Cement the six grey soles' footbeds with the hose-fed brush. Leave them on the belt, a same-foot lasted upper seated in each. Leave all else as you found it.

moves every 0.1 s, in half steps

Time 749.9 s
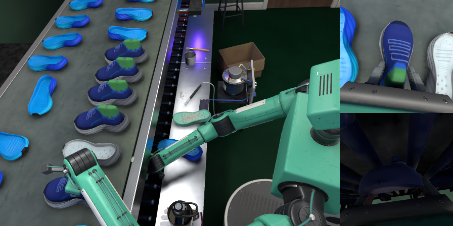C552 R411808394429570507490500401090e533752429 L392705338457590506511499599054e475681268

L485518499498496499500
hold
hold
R503480503502500520500 L492514499498498499528
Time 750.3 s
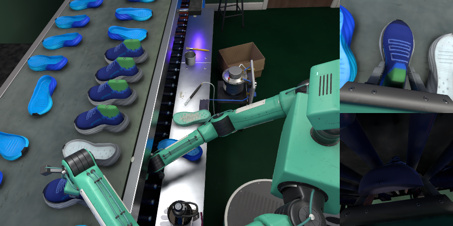C552 R411808394429570507490500401090e533752429 L391706338457590506511499599054e475681268

R510454501506500538500 L494510500
R527430496506498546500 L506492500
R546428488504498544500 L517470499
R569438489504498533500 L535436503498500506500
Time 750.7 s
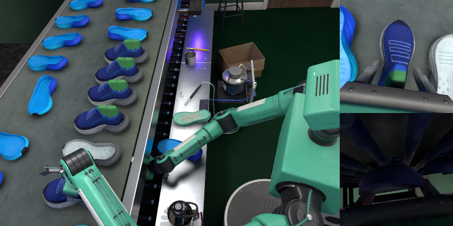C552 R414800394414551509490501400090e542761440 L391706337458591505510499600082e475680268

R587444487503498522500e561546544 L550410508498504512500e511464491
R597442486500500513500e555536544 L557406525496508524500e512462489
R601438488498500506500e549524544 L555416544492510535500
R605430489498494499500 L554422565488514549500
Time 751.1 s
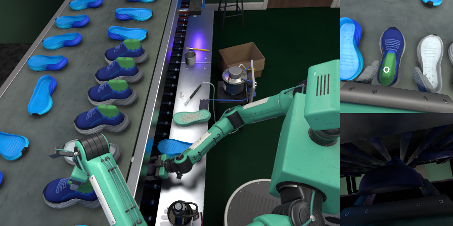C552 R435787392408539509490500400090e554769451 L401687342444583504514504599082e478673265

R610432493496488499500 L557424576487518559500
R616440499491476503500 L561424584487522563500
R620452507487466508500 L563426582487522563500
R619462523482458511500 L564444580485524563500
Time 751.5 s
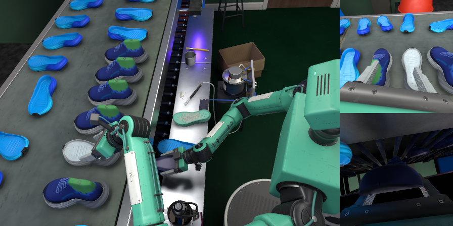C552 R455777391408540496503496400090e567769468 L411673356418557507522520595082e479668267

R612468537477456511500 L568466575483528562500
R595468557472462509500 L570498568480532559500
R578466575468470506500 L573526560477536556500
R561464596463478502500 L577556553476540553500e497534482
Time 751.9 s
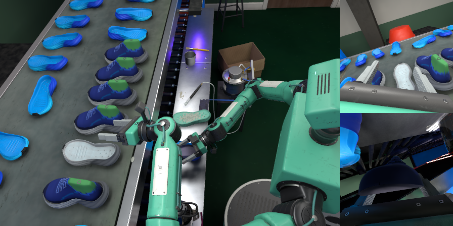C552 R477771400412530463532479407090e590758493 L425669372404519522528543586082e478670267

R545462612460486499500 L581576548475544551500
R537460622459492497500 L582584546472546552500
R532458625459492497500 L584588545472546552500
R531460627458492494500 L586590546472544552500
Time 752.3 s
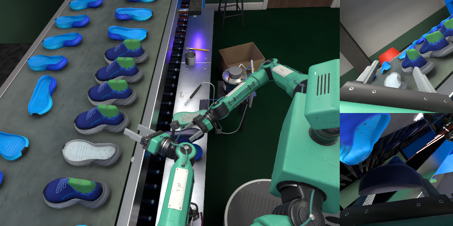C552 R487764426418518445541452423090e609740508 L444687384417489554531572562082e478681262

R531456627458494494500 L588590546472544552500
R533448616459494490500 L587588550473546550500e494548498
R533438602458490486500 L590584553473548548500e493538508
R533420578459486478500 L592576560476550547500e489530521
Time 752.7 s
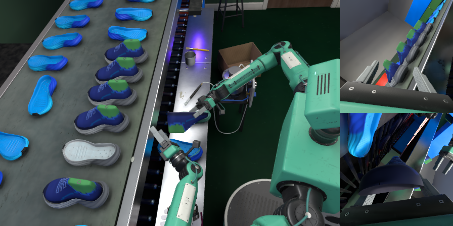C552 R493756447422508438541431440090e620720515 L460704393441478578521589540082e476691262

R532406555461484472500 L593568569479550544500e482522540
R533386528463480465500 L597554581482554540500
R535374510463476458500 L601544589484556537500
R534370499466476457500 L600538591484556535500
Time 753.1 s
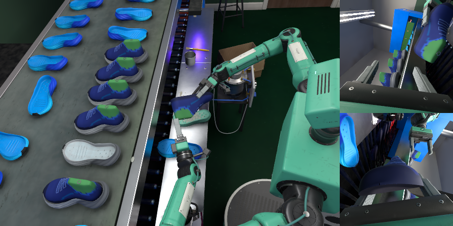C552 R501737457434508426527410466090e625704518 L481717408482478596504597523082e472695273

R531384496471480461500 L592536584485552533500e478488592
R518424497480488477500 L558522553489532520500
R506466500 L521506520496512507500
R501488498
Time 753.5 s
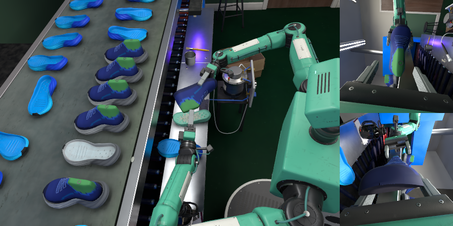C552 R506720457445510417508402483090e627698518 L496724423514487598492599514082e469693285

hold
hold
hold
L509494530
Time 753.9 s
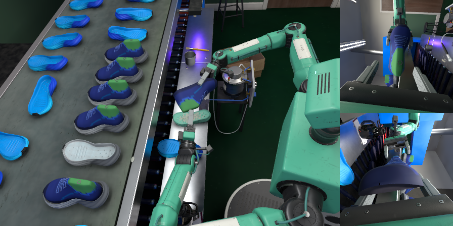C552 R506719457445509417508402483090e627698517 L496724422514487598492599514082e469693285

L513492563501502498500
L518492584503502497500e492508594
Re493498502 L517492588503500497500
L518488580
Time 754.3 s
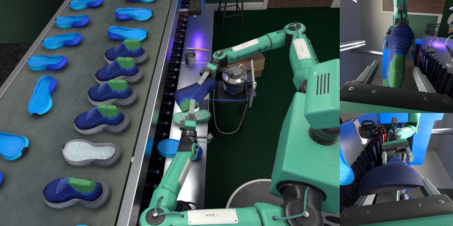C552 R506719457445509417508402483090e627698518 L498723436515485598493599516082e467694302

L514488566501500498500
L510492546501500498500
L506494527501500498460
L504496512500500500460
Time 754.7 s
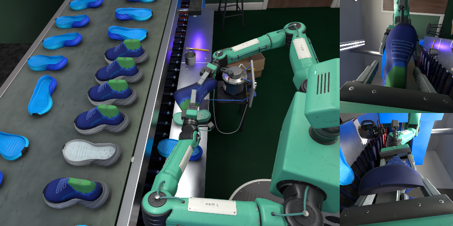C552 R506719457445509417508402483090e627698518 L500721450515485598495599516076e468695312

L504496506500500500460
L504496501500500500460
L504496501502500501490
L504496499502500501490
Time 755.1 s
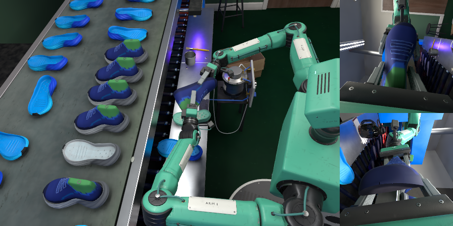C552 R506719457445509417508402483090e628698517 L501721450515485598494599516054e468695313

L504496499500500500490
R501496490497498501500
hold
hold
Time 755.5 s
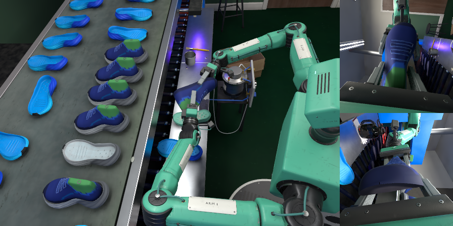C552 R506719457445509417508402484090e627698517 L501721450515485598494599516054e468695313

R501498492499498502521
hold
hold
hold
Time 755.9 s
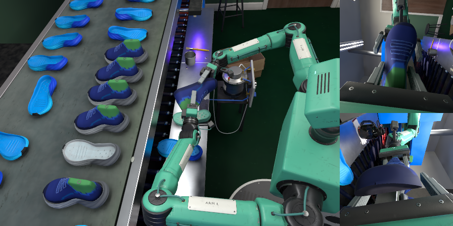C552 R506719457446509417509402484110e627698518 L501722451515486598494599515054e468695313

R501498498 L499492496
R505496516 L492494487
R512492540 L482496477
R518488567 L470498463
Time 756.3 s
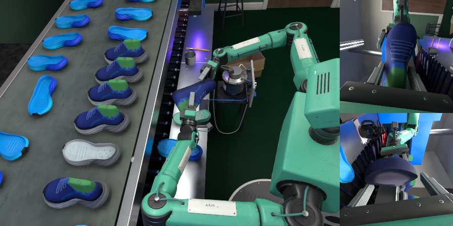C552 R507718463445508417509402484110e629698517 L498722448515486598494599515054e468695311

R522486579500500500500 L461492453504496495500e498502455
R519488570 L453470446508488482500e498502442
R515490549e502496501 L448444447515478469500e500504443
R507492523e498496499 L443416443518470458500e504498444
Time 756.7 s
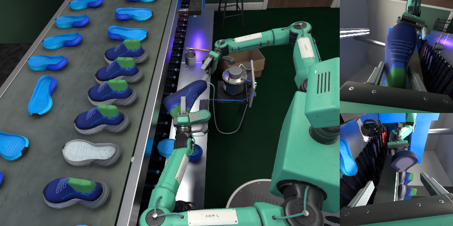C552 R510716476446508417509402484110e633697517 L488715437501479598508597521054e467695299

L439404442522464448500e504488455
R501496498 L437396441523462442500e504478461
L438402439522462440500e505474466
L436412432521464437500e506472462
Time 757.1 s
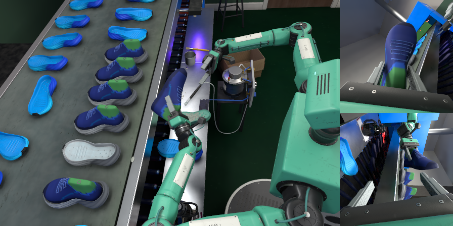C552 R510716477446508417509402484110e633698517 L474696425463473589538583541054e468691290

L436418426521464437500e508466463
L436428421522466436500e510468463
L436434420522468434500e512468458
L437436418522468434500e515464461
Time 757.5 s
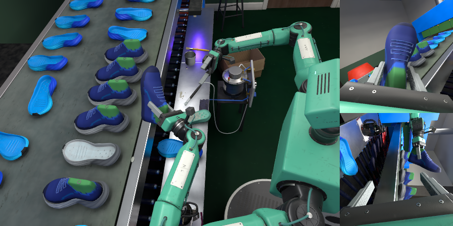C552 R510716477445508417509402484110e633697517 L460682409432488573558552563054e471683281

L437438418522466434500e515464461
L435444423522466434500e515466469
L431450430524468434500e513472479
L420464444528466436500e507480492
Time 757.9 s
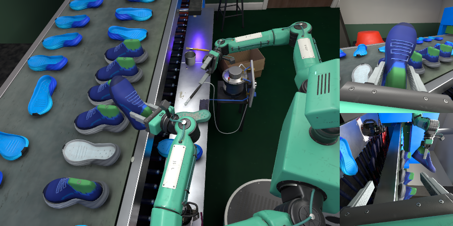C552 R510716477445508417509402484110e633697517 L447674396418513556558517580054e474676274

L410478459530466436500
L400496477532464437500
L393508492534464437500
L389516499534464437500
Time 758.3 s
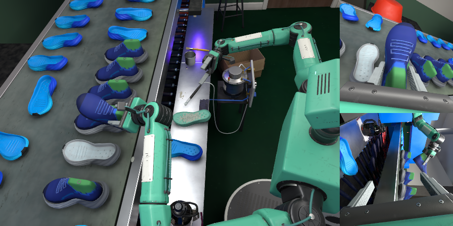C552 R510716477445508417509402484110e633697517 L424674391421547539528472592053e473675279

L392514500533464439500
L411512500529470451500
L434506501523478463500
L466500499513488481500
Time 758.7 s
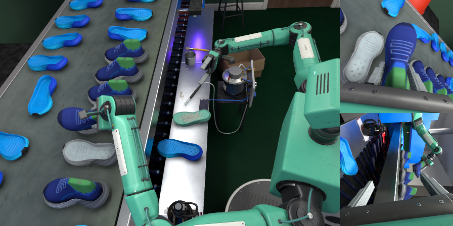C552 R510716477445508417509402484110e633697517 L406677391434567534495451587053e470677290

L491494497506494496500
L503494497
hold
hold
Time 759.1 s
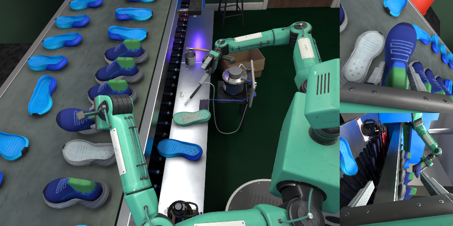C552 R510716477445508417509402484110e633697517 L406677391434567534494450586053e470677291

hold
hold
L502494494
hold
hold
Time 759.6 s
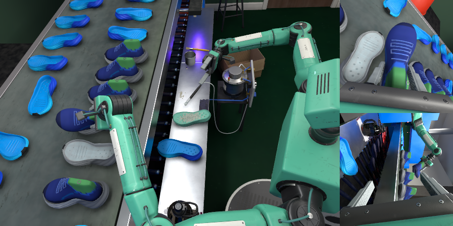C552 R510716477445508417509402484110e633697517 L405677391434567534494450587053e470677291

hold
L474520477477508505500
L446544454454518510500
L427562440441522514500e501496504
